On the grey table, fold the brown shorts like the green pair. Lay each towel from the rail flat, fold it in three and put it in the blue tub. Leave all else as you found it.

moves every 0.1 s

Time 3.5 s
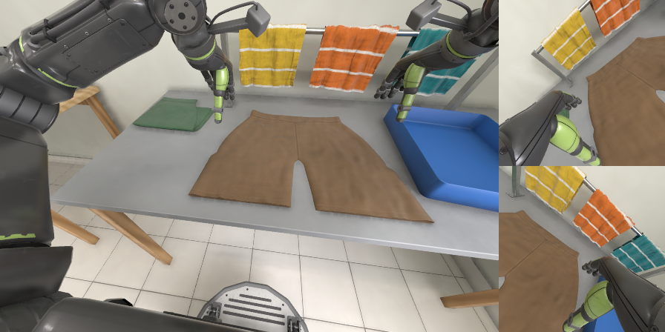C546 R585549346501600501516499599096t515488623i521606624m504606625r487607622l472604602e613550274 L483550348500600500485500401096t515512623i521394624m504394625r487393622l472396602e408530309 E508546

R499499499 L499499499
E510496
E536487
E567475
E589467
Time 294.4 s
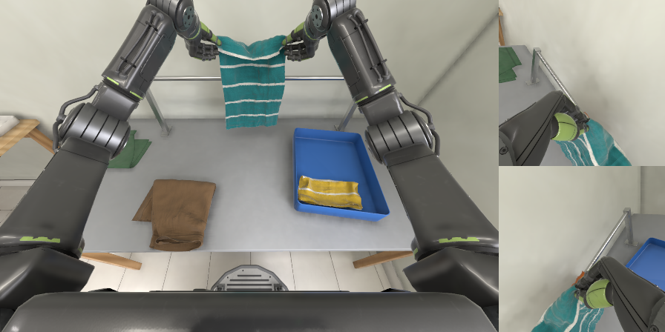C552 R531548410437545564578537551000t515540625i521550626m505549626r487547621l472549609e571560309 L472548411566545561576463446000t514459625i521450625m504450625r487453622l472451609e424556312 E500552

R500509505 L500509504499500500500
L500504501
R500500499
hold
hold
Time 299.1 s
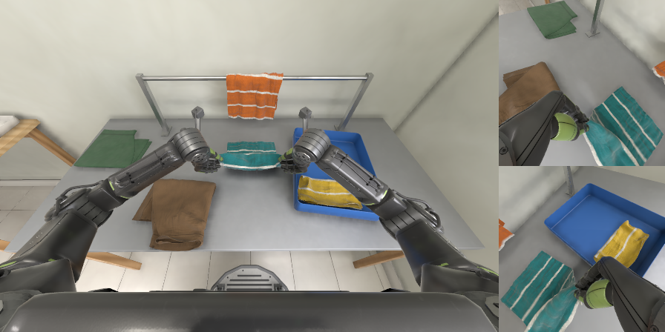C552 R530621349444573539583550524000t515540625i521550626m505549626r487547621l472549609e592601282 L470621350557573537582450473000t514459625i521450625m504451625r487453622l472451609e401595288 E500552

R500515474495501498500 L501516474494500502500
R499515474494500498500 L500515474495499502500
R499515473494501498500 L500515474495499502500e497505493
R500514473495501498500 L500514473495499502500
R500514473496501498500 L500513473495499502500
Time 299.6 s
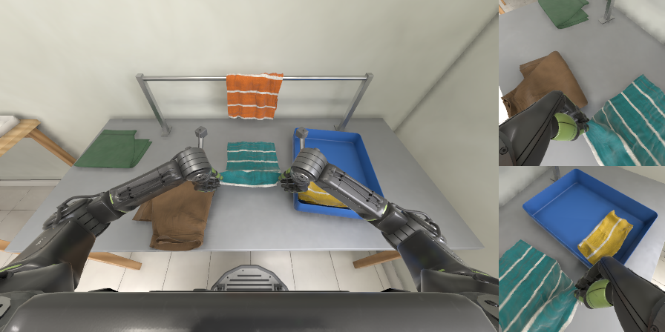C552 R530630334447579532585550518000t516540625i521550626m505549626r487547621l472549609e593605276 L470630335554579530584450479000t514459625i521450625m504451624r487453622l472451609e400598284 E500552

R500514473495500498500 L500514473495500502500
R499514473495500498500 L500514473495500502500
R499514473495501498500e502505491 L500515473495499502500
R500515474495501499500 L501515474495499502500
R500516475495500499500 L500516474495500502500
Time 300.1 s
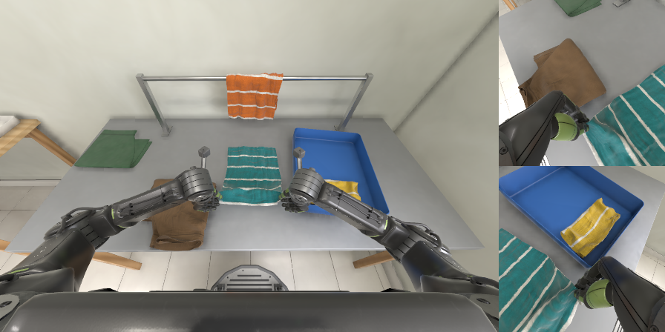C552 R529640319450583525586549513000t516540625i521551626m505549626r487547621l472549609e594609270 L469639321551583523586452484000t514459625i521450625m504451624r487453622l472451609e399603279 E500552

R500517474495500499500 L500517474496500501500e497506490
R500517475496500499500 L500517475496500500500e496505490
R500517479497500500500 L500517479496500500500e497506489
R500517483497500500500 L499517483497500500500e498505490
R500515488 L499514489498500500500
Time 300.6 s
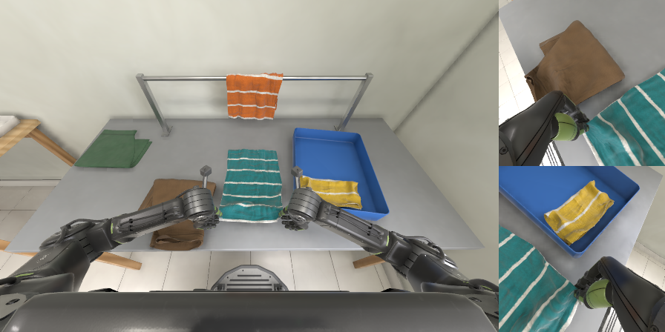C552 R529649308451585520587549509000t516540625i521551626m505549626r487547621l472549609e595612263 L469649309550585518587451487000t514459625i521450625m504451624r487453622l472451609e398606273 E500552

R500511492499500500500 L500511492
R500505496499500500500 L500506496499500500500
hold
hold
hold
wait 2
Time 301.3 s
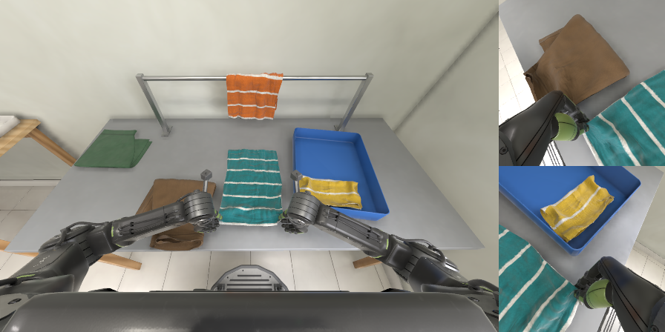C552 R529652307451585519587549509000t516540625i521551626m505549626r487547621l472549609e595613261 L469652308550585517586451488000t514459625i521450625m504451624r487453622l472451609e397607272 E500552

L501499500
hold
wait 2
Rt502521491i499487494m500494496r500501501l500501500 L499499499t503478491i499512495m501503498r500499500l500498500
R501499499501500501500t501513495i499493497m499498498r500504501l500504500 L498499499501500499500t502487495i499506498m500500499r500497500l500496500
R502499499t499492499i500511500m499515500r500516501l499514501 L498499499t501508499i500489500m500488500r500485500l499483501
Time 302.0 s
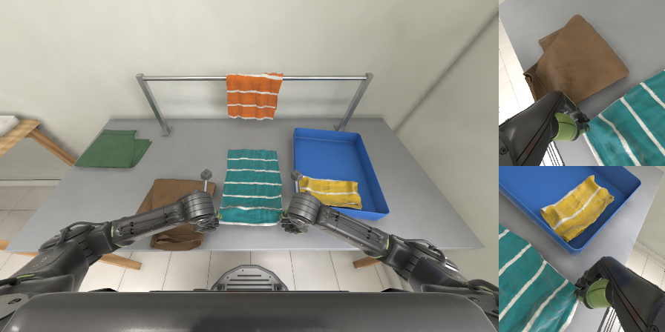C552 R529652307450584519587549509000t516541624i522551626m504550626r487549622l472550609e596612261 L469652308551585517586451488000t515459625i522450626m504450624r487452622l472450609e397607271 E500552

R503499499t499496500i499506500m500507500r500509500l499509500 L498499500t500503499i499491501m500494501r500492500l499493500
R503499500500500501500t500482500i500517500m501514499r500518500l500517500 L498499500t501517500i499483499m500485501r501489500l500487500
R502499500t500493501i500507500m500505500r500504499l501506499 L498499500500500499500t500507500i500494499m500495500r500496500l501496499
R502499499t500487500i500513499m500514500r501511499l501510500 L498499499t500515500i500487499m500486500r500489500l501486500
R502499499t500497500i500503499m500505500r500503500l501504499 L497499499501500499500t500504500i500497500m500496500r500493500l501494500
